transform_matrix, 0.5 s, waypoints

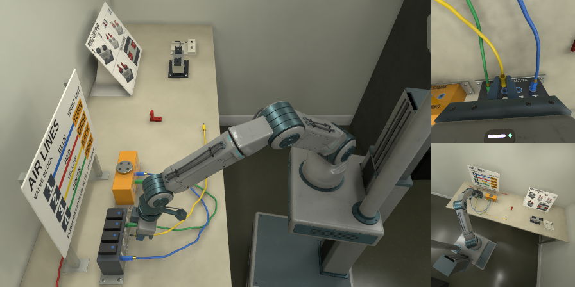R 629 372 59, 30 6 -95, -19 98 1, 14. Base. Camera 361 852 976, 8 -70 -71, -99 -15 4
matrix: -0.935 -0.189 0.299 0.629 -0.178 0.982 0.064 0.372 -0.306 0.007 -0.952 0.059; gripper: 0.014
base: 0.000 0.000 0.000

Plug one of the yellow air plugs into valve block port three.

matrix: -0.934 -0.195 0.300 0.649 -0.185 0.981 0.063 0.375 -0.307 0.003 -0.952 0.059; gripper: 0.000
